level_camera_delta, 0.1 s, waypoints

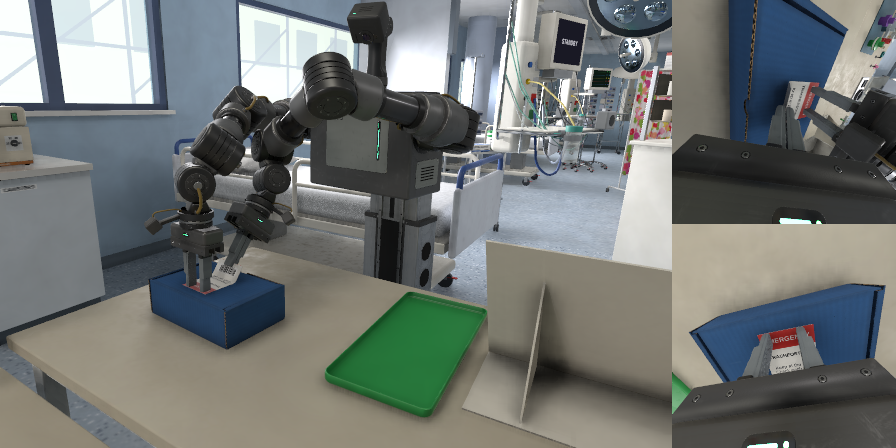R -276 365 853, -2 100 -3, -80 0 60, 35. L -223 345 926, -37 79 -49, -47 -61 -63, 0. Base. Camera 459, 1 27 96, 100 -2 0

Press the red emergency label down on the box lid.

R499506500500500500501 L500499500500500500514 B500500500
